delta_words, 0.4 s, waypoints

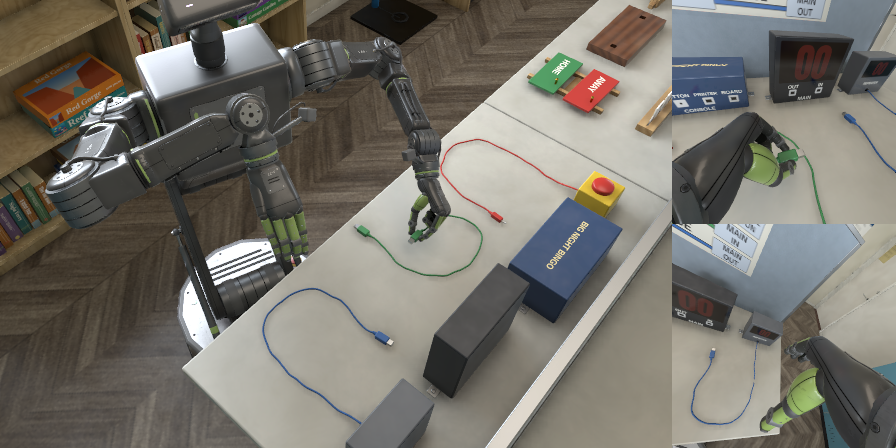R -84 890 682, 0 100 0, 45 0 -89, 96, tips 15 -12 123, 21 106 124, 4 106 125, -13 107 122, -28 104 102. L 207 1206 904, -43 76 -48, -75 -1 66, 5, tips 16 -32 124, 16 -60 125, 6 -45 63, -10 -43 56, -21 -41 51. Base. Camera 1279, 0 79 61, 100 0 0

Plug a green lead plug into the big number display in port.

R right 0 tipaway 0 L left 7 up 1 near 63 ccw 24 close 5t501495499i501505499m500500501r500500501l500500501 B500500500
